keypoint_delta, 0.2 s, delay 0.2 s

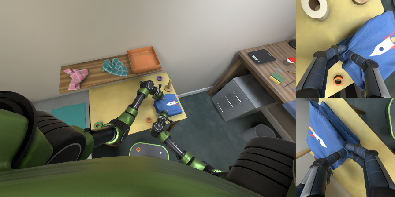R 126 856 295, 19 88 43, -43 47 -77, 0, tips 0 -6 142, 12 8 145, -12 7 144. L 88 855 438, 13 97 18, 92 -5 -39, 0, tips 0 7 142, 12 -7 144, -12 -7 144. Base. Camera 956, 0 89 46, 100 0 0

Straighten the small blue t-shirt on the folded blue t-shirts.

R484508497500501499500501499t500513493i500488494m500488494 L482508496500500501499500501t500486492i500512494m500512494 B500500500
